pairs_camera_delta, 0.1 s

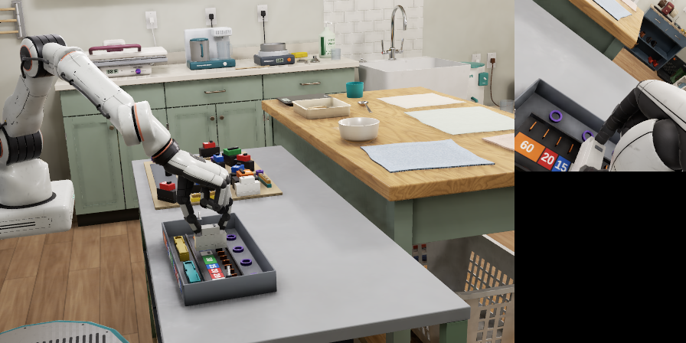R -111 119 1503, 7 95 29, 97 -14 20, 20, tips 20 38 176, 21 96 178, 9 64 89, -14 61 79, -31 60 72. Base. Camera 605, -5 -96 -27

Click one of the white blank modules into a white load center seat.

position x=+0 y=+3 z=+1 rotation rx=+0.0 ry=+0.0 rz=-0.1 grip=-16 thumb thumb_x=+1 thumb_y=+14 thumb_z=-4 index index_x=+2 index_y=-15 index_z=-3 middle middle_x=+0 middle_y=+0 middle_z=+0 ring ring_x=+0 ring_y=+0 ring_z=+0 little little_x=+1 little_y=+0 little_z=+0 | base forward=+0 left=+0 turn_left=+0.0
